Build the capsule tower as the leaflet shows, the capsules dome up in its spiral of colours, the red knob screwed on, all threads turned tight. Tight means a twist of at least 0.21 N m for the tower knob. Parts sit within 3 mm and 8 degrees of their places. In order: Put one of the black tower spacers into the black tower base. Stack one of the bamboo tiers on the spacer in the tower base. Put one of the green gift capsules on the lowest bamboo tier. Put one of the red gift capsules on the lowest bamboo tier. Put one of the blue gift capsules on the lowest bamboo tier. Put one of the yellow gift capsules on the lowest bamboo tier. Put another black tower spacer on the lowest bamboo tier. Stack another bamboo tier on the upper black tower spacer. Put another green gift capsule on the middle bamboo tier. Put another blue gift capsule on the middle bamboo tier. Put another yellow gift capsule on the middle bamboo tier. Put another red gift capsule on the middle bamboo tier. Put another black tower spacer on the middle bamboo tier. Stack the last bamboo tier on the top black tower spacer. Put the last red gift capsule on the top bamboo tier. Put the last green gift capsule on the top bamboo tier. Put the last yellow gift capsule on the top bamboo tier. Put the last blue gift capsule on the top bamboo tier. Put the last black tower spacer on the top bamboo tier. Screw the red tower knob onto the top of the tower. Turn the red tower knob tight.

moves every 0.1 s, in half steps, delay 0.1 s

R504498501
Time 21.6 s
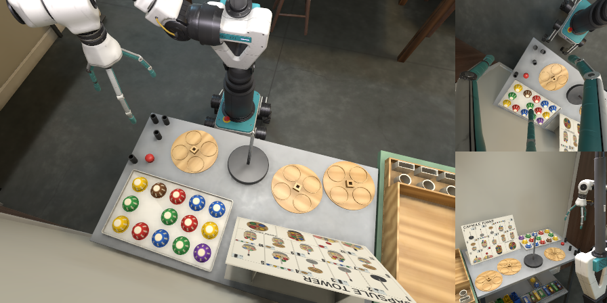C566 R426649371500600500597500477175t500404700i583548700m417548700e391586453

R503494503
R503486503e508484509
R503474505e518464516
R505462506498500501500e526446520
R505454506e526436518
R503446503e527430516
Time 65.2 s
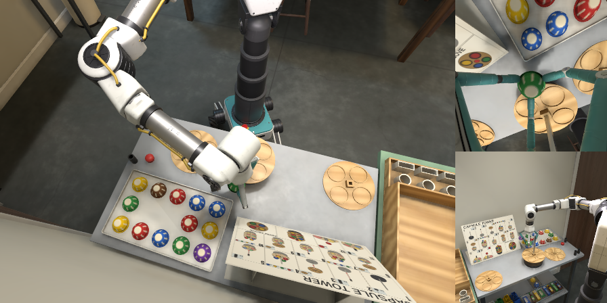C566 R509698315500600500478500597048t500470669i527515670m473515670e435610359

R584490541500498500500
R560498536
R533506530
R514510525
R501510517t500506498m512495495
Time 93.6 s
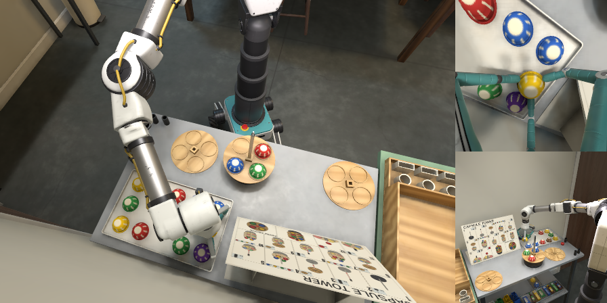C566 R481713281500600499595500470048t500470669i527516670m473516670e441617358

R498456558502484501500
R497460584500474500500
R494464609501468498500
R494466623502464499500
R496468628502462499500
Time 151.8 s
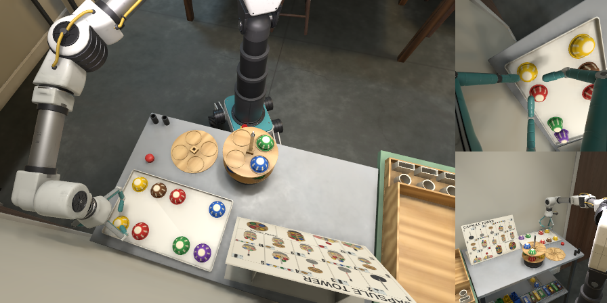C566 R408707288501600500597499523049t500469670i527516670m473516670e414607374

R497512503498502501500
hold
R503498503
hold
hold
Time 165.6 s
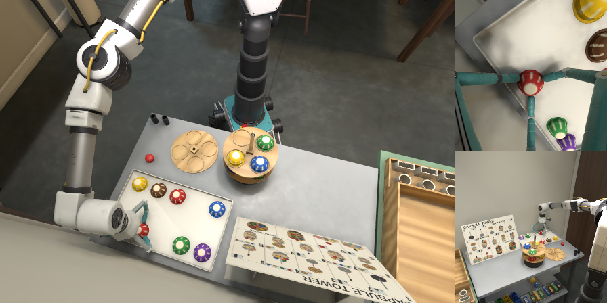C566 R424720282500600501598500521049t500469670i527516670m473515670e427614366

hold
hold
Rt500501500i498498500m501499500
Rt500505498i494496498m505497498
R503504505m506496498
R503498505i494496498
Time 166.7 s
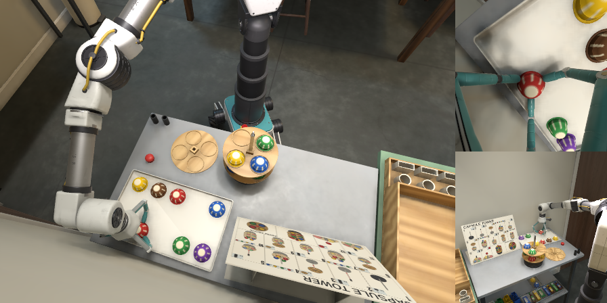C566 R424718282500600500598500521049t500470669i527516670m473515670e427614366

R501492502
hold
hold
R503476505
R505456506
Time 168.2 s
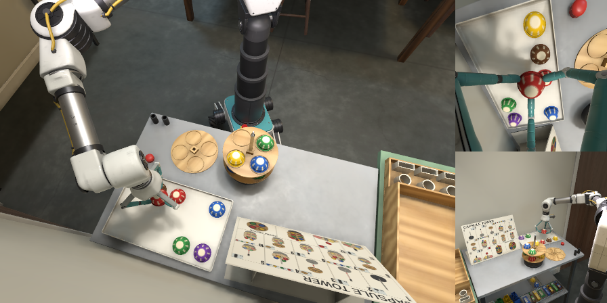C566 R445699306500600499587501549048t500470669i527516670m473515670e406600382

R586462600502468499500
R586464598502470499500
R589464596502470499500e490486512
R591466595502474501500e494488505
R594468594500476500500e501492496
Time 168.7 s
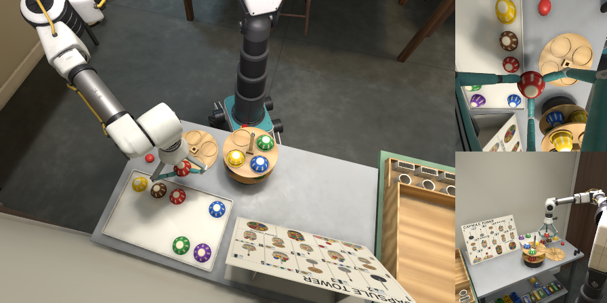C566 R463691327500600500574500568048t500470669i527516670m473515670e401597388

R596470592502480499500
R600472587502484499500
R601472581
R604476572500502500500
R603478561500514500500
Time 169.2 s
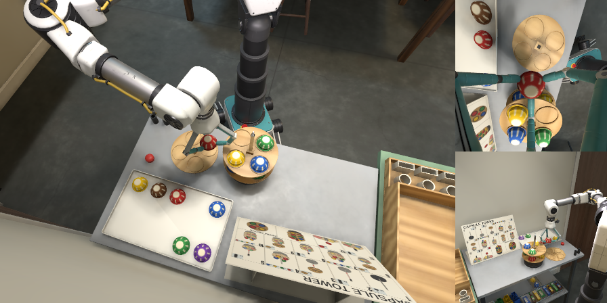C566 R485685346500600500565500576048t500470669i527516670m473515670e404597383

R594482544500526500500
R579484529502534499500
R562486518502540499500e537510465
R548488514502544499500i488495495m512496495e529502473
R537490509500542500500
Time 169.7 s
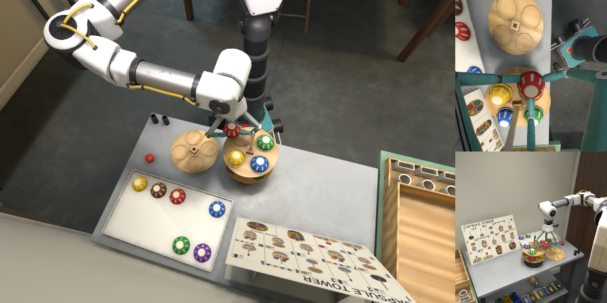C566 R502682354500600500580500560048t500470669i527516670m473515670e415601372

R528494504500536500500
R521496500500526500500
R515500498500520500500
R512504495
R511510491498506499500
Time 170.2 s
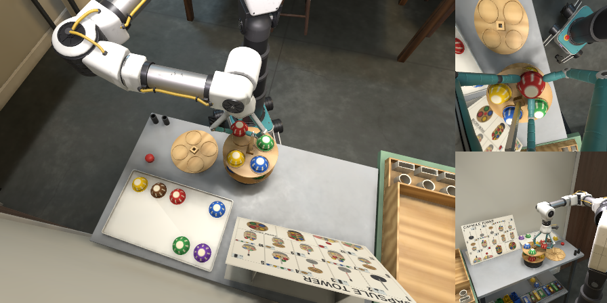C566 R508682354500600500592500540048t500471669i527516670m473516670e420602367

R509508492
R506506495
hold
hold
hold
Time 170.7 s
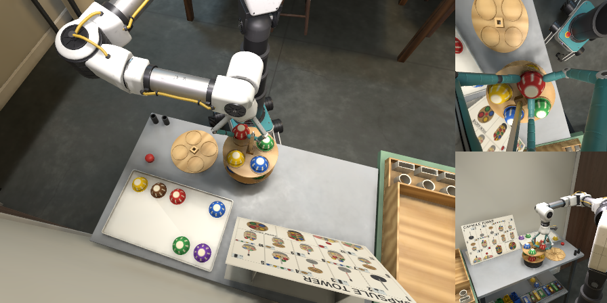C566 R509683352501600500592500539048t500471669i527516670m473516670e421603367

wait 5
R504512493
R508522488501502502500
R507528490
R506524495
R502514501
hold
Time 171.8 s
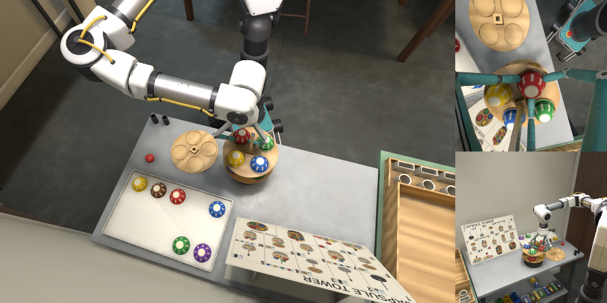C566 R509688350499600501593500538048t500471669i527516670m473516670e423605366

hold
hold
R501498502t500503499i494497498m506498498
Rt500499500i500500501m500500501
R501486502t500499503i501501503m499500503
R501466504m499500503
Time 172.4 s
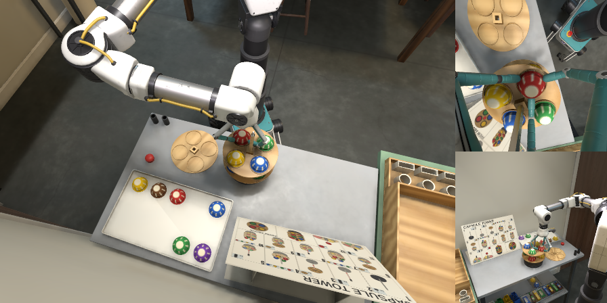C566 R509689350500600500593500538050t500470669i527517670m473516670e423605366

R501452504t500500503i500500502
R498452506500498500500t500499501
R498462506500494500500i500499500
R498472506500490500500t500499500
R494478507500484500500t500504495i496497495m504497495
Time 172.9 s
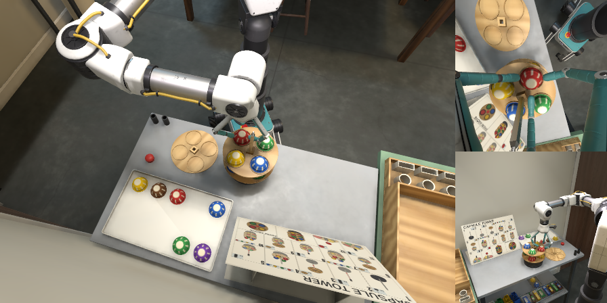C566 R509680351500600500591500541051t500468673i528516673m472516673e422602366

R490482507500476500500
R481486509500466500500
R473492509500460500500t500503499i498499499m502499499
R457500506500458500500t500502499i497498499m503499499
R439508503500458500500t500505498i494496497m506497497
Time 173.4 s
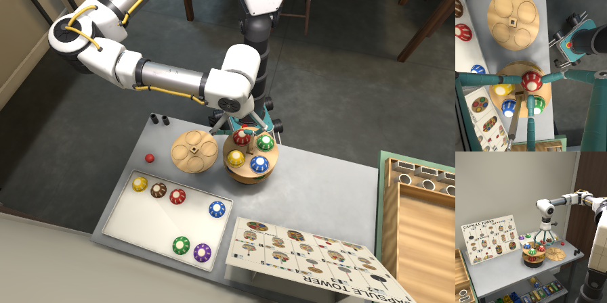C566 R505678352500600500581500559041t500474668i523514668m476513668e419601368

R416520501500466500500t500501500i499499500m501500500
R398530502500478500500t500499501
R384540506500494500500
R378546513499506502500
R377550523499518502500
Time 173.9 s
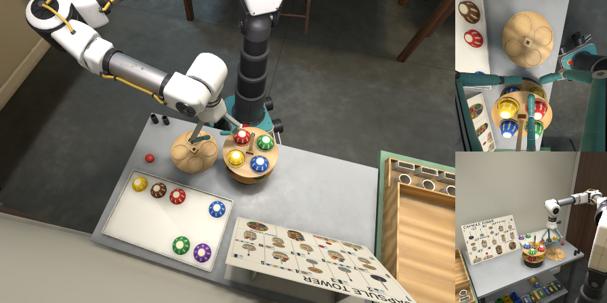C566 R484684352500600500569499573037t500475668i521512668m478513668e405598383

R380550532499526502500
R382548541500532500500
R384544550498536499500
R386544557498540499500
R388542564499542502500
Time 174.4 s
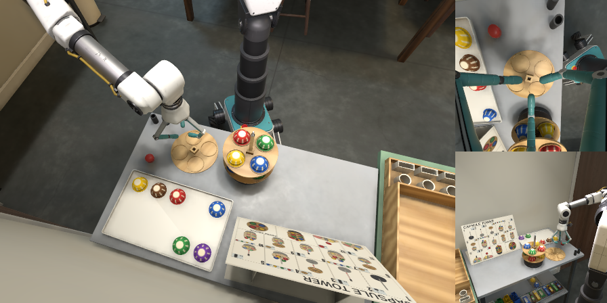C566 R455696361500600500584500554037t500474668i522512668m478513668e390588410

R393538569499544502500e473454600
R396534578499544502500
R407528586500544500500
R420520591500544500500
R439514582500538500500
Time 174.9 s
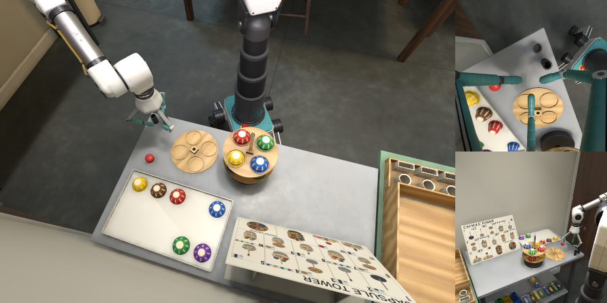C566 R434703376500600500596500526037t500474668i522512668m478513668e386580427

R457510569500530500500
R475512549500520500500
R487516530
R496516515500506500500
R498512506
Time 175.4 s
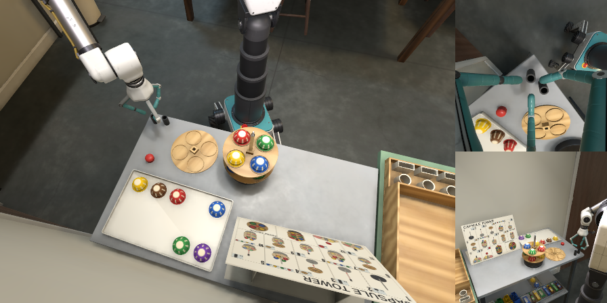C566 R426707387500600500600500508037t500474668i522512668m478513668e386573438

R501506502
hold
hold
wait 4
R504498499
hold
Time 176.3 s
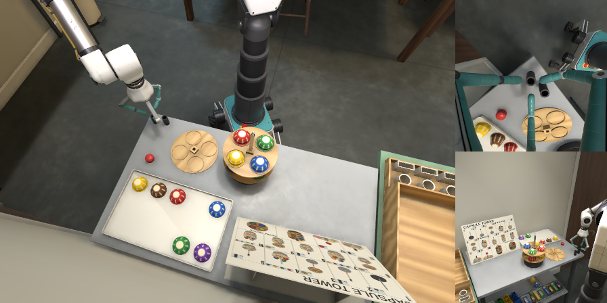C566 R426708388500600500600500507037t500474668i522512668m478513668e386573438

hold
hold
R502512501
R502526501499498502500
R502534501
R501530502
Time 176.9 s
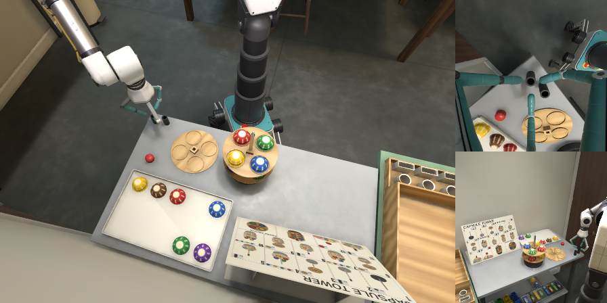C566 R426710387500600500600500508037t500474668i522512668m478513668e386574436

R501522502
R501516502500500500500
hold
hold
hold
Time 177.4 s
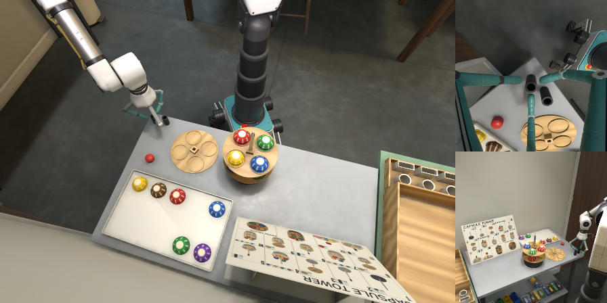C566 R426716387500600500600500508037t500474668i522512668m478513668e386577432

Rt500503500i497499500m502498500
Rt500505500i495497500m504497500
Rt500505500m504497500
Rt500505500i496497500m505498500
Rt500505500i495497500m505498500
Rt500505500m505498500
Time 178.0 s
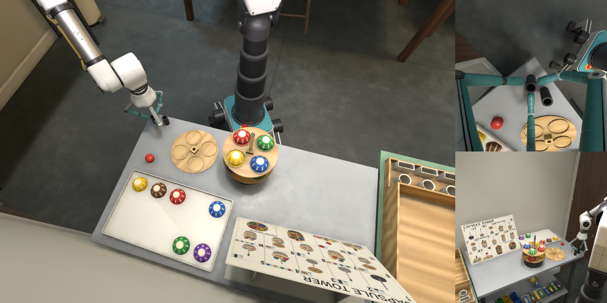C566 R426716388500600500600500508024t500481668i516509668m484510668e386577432

Rt500505500i495498500m504497500
Rt500501499i498499499m501499499
Rt500503497i496497497m504497497
Rt500505496i493495495m507496495
Rt500507496i492495495m508496495
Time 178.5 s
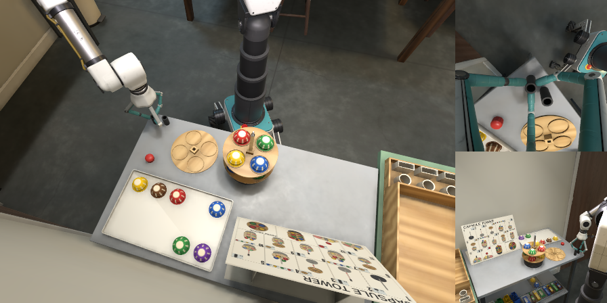C566 R426716388500600500600500508019t500484667i513508668m486508668e386577432

R502490501t500506497i493496496m507496496
R502480501
R504470501e500492523
R503466503t500504498i494496497m506497497
Rt500503499i495497498m505498498
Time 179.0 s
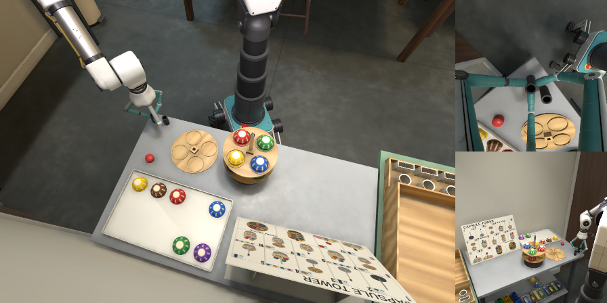C566 R426713388500600500600500508017t500485666i513507667m486508667e386576434

R501486502
hold
Ri495497497
hold
R502496501
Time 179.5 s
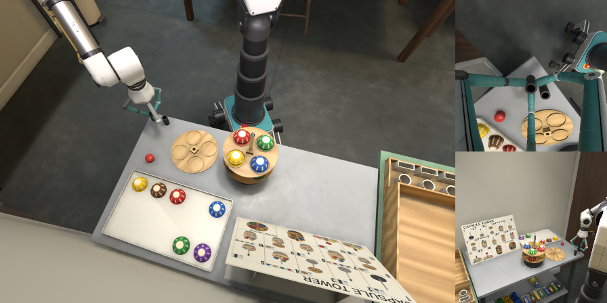C566 R426710388500600500600500508018t500484667i513507667m487508667e386575436

R502482501
R503470497
R506466487500498500500
R513470470500494500500
R525474443502488501500
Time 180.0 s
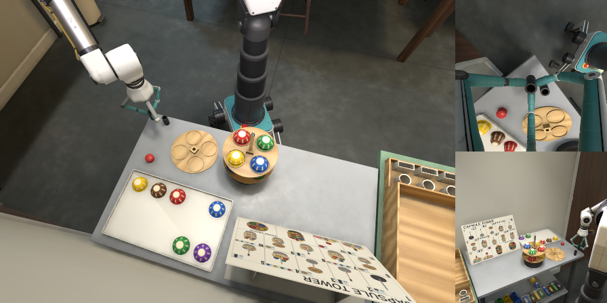C566 R426707387499600500600501508018t500484667i513507667m487508667e386573438

R537472421502482501500
R557462410502478501500
R573450413500476500500
R587438421500476500500
R593432429499478502500
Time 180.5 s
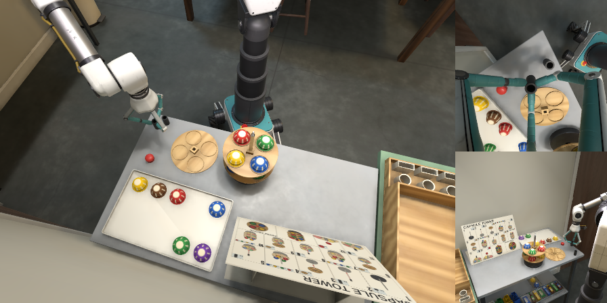C566 R435700371500600501598500521018t500484667i513507667m487508667e386579427

R599430437500478500500
R603430444502478501500
R604428451502476501500
R604426455500476500500
R605424460500478500500
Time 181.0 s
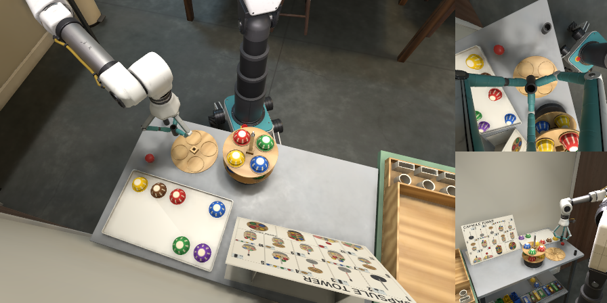C566 R456685357499600501593500538018t500484667i513507667m487508667e390588409

R607424462500478500500e546520405
R608426464502478501500e553514401
R609426467502478501500e562506399
R609426469500478500500
R610426471500478500500
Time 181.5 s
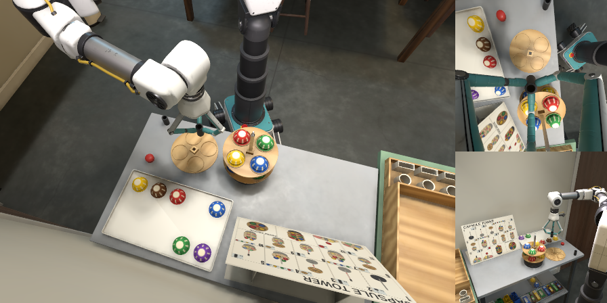C566 R479669348499600502585500553018t500484667i513507667m487508667e402593387

R612428474500478500500
R612430474502478501500
R607438477500480500500
R598446478500482500500
R577458485500486500500
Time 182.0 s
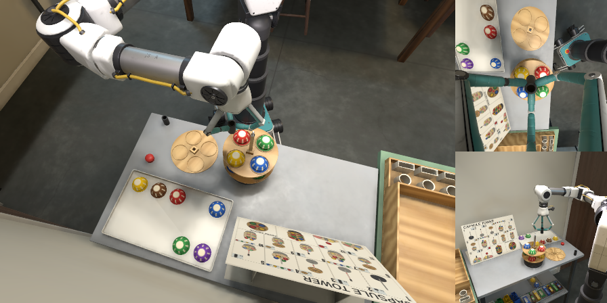C566 R503654341498600503575500567018t500484667i513507667m487508667e421592365

R557470489500490500500
R537486494501494498500
R523496498499496498500
R513502499
R506502502
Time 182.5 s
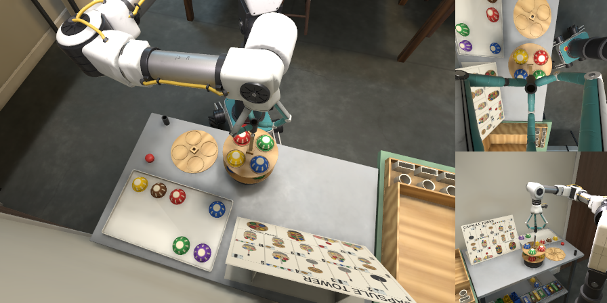C566 R515648338498600503569499572018t500484667i513507667m487508667e432591357

hold
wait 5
R501498504
hold
hold
hold
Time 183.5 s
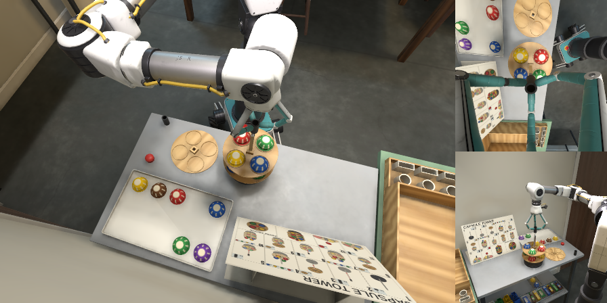C566 R516649338499600502569499572018t500484667i513507667m487508667e432591357

R501512504499498502500
R501526504499498504500
R503538505
R503542503
R501550502
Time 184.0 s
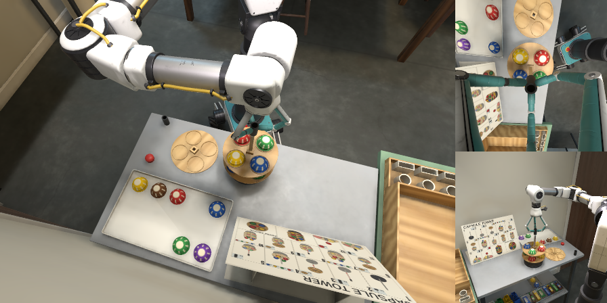C566 R516655339497600502568501573018t500484667i513507667m487508667e433594357

R499558502
R501578502e489526509
R501592504
R501592504
R501578502
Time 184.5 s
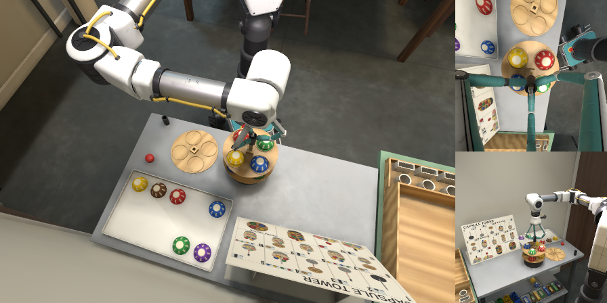C566 R516670339497600502568501573018t500484667i513507667m487508667e432598358

R501552502
R501532502
R501514502
hold
hold
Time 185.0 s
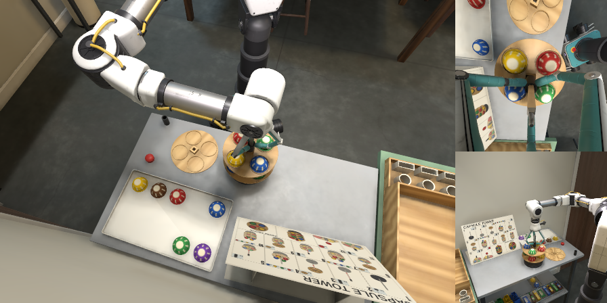C566 R516680339497600502569501573018t500484667i513507667m487508667e432603359

Ri495496497m504497499
hold
Rt500503499i496497498m503498499
Rt500501499i499499499m501499499
Rt500499500i500501500m500501500
Rt500499500i501501500m499501500
Rt500498500i501501500m498501500
Rt500497500i502501500m498501500
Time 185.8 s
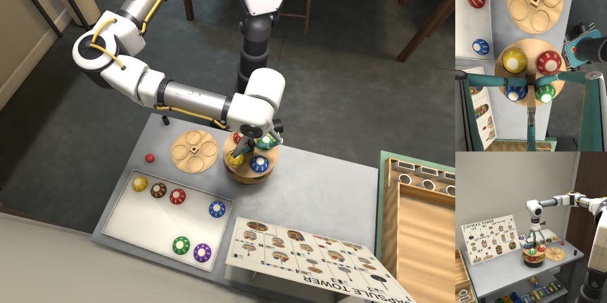C566 R516680339497600502568501573021t500483667i514508667m485509667e432603359

Rt500494500i506503500m495503500
Rt500494500i507504500m494503500
Rt500495500m495503500
hold
R501496502
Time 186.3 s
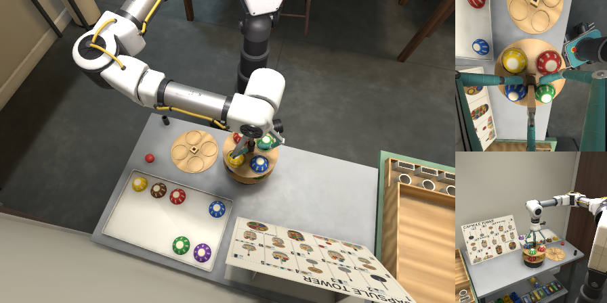C566 R516680339497600502569501573037t500475667i522512667m478513667e432603359

R501484502
R501470502
R501462504
R500466508500498500500
R496478513500494500500
R494490521500490500500t500499500i501501500m499500500
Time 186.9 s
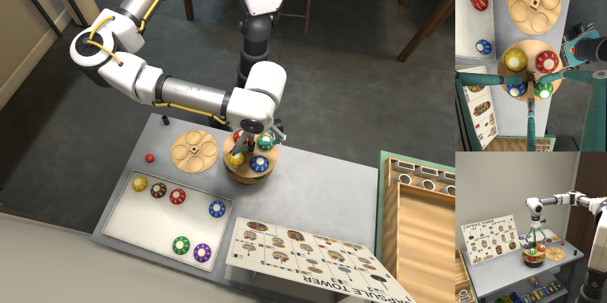C566 R516674339497600502568501573038t500475667i522512667m478513667e431601359

R486498533500484500500
R472506546500476500500
R447514553501468498500
R422522555501462498500
R399528546502462499500
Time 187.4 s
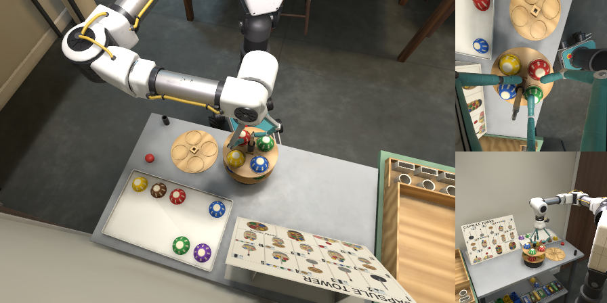C566 R511675346498600501557500582039t500474667i523513667m477513667e426601363

R388532534500464500500
R386540521500468500500
R388548514500470500500
R397564512501474498500
R405578510501476498500
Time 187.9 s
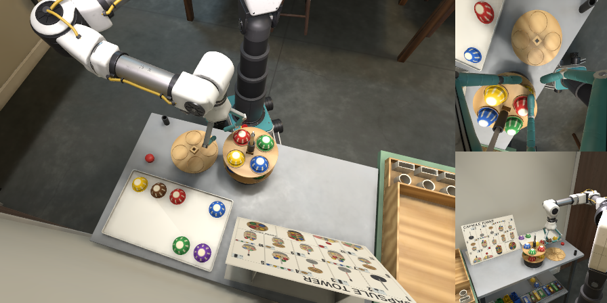C566 R487683352498600501534500594040t500474667i523513667m477513667e406598382

R418592512500478500500
R428598511498482499500
R444596513498484499500
R457586511498488499500
R474566509e496504507
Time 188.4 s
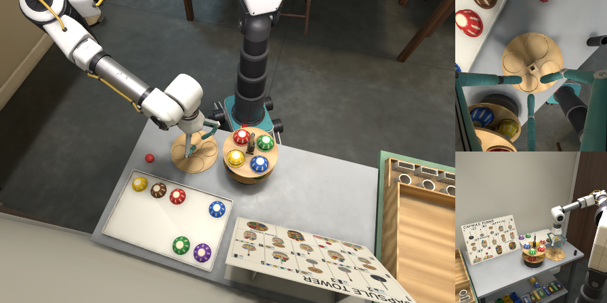C566 R469703354499600501518499598040t500474667i523513667m477513667e398598394

R488546505
R497526503
hold
R501502502
hold
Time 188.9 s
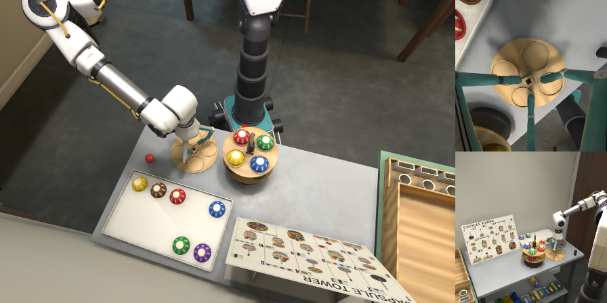C566 R465714355499600501515499599040t500474667i523513667m477513667e398600394

hold
R502510501498500499500
R500522500499500498500
R498530501
R498528501
R499522502
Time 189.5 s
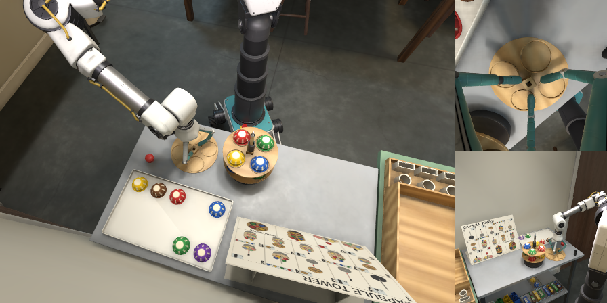C566 R465717355500600500515500599040t500474667i523513667m477513667e398601394

R503514503
R503508503
R501502502
hold
Rt500502500i498499500m503499500
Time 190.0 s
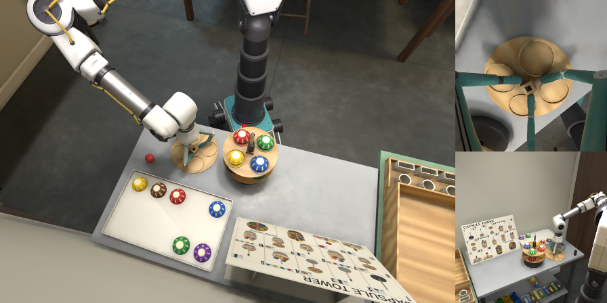C566 R465721355500600500515500599039t500474667i523513667m477513667e399602393

Rt500508500i493496500m507496500
Rt500501500i498499500m502499500
Rt500504498i495497498m504497498
Rt500503500i497498500m503498500
hold
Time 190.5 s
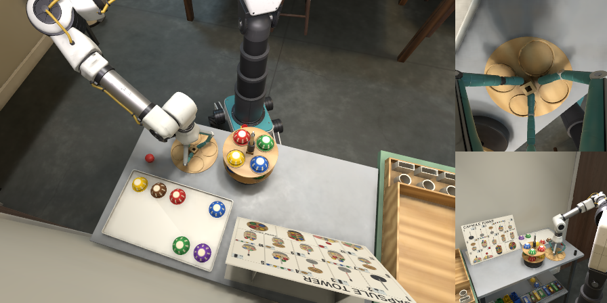C566 R465721355500600500515500599031t500478667i519511667m482511667e399602393

Rt500499501i500500501m500500501
Rt500501498i498499498m503498497
Rt500505496i494497496m507496495
Rt500507496i493496496m508495495
hold
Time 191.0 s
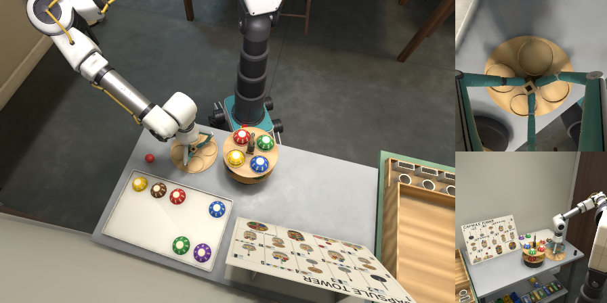C566 R465721355500600500515500599021t500481666i511507664m485511666e399602393

R501488502t500507498i496498499m508493497
R501478502
R501468502t500504499i499500500m505494498
R503466503i499499500
R503474503i499499499m505493495
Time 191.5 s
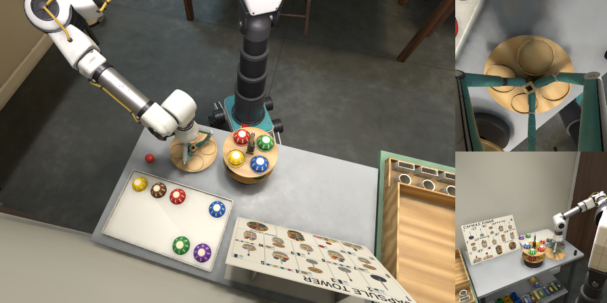C566 R465718355500600500515500599020t500481666i511507665m485511668e398601394

Rt500505498i498498499m506492495
Rt500506497i496498498m507492494
R502496501m507491494
hold
Rm508491494
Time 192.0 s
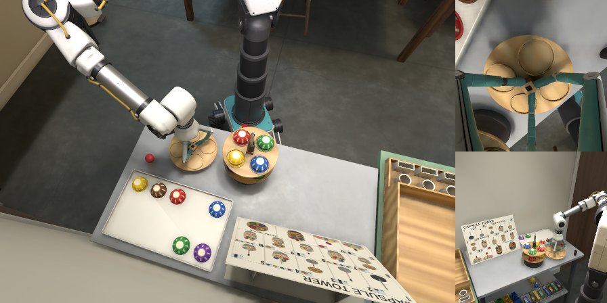C566 R465715355500600500515500599020t500481666i510507665m485510668e398600395

hold
hold
R502496501
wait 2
R502470501
R504440501500498500500
R506402500500494500500
R511380499502488499500
